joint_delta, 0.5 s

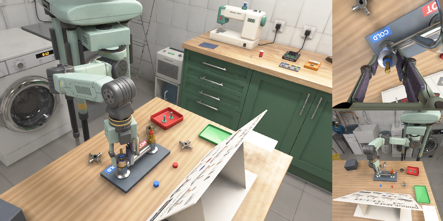R joints 62 104 -77 74 -80 106 -155, 759 -239 91, 0 -1 -100, 17 99 -1, 38. Torso joints 599. Base. Camera 1291 -498 681, -65 52 -56, 59 80 6

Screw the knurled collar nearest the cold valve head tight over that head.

R498505503495502503499496 B500500500
